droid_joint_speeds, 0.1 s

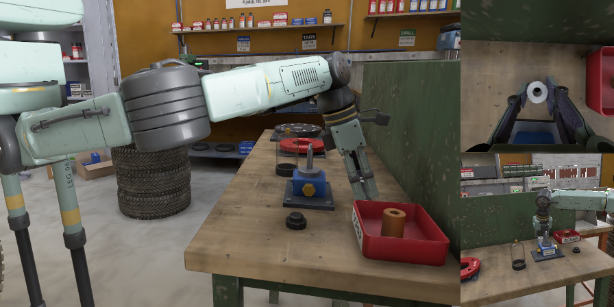R joints 10 102 -87 84 -96 83 60, 788 334 909, 34 10 -94, 27 -96 0, 31. Torso joints 615. Camera 826 -339 1157, -44 86 -27, 89 45 -2

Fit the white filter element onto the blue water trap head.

[0.00, 0.12, 0.11, -0.02, 0.11, 0.11, -0.03, 0.77, 0.000]
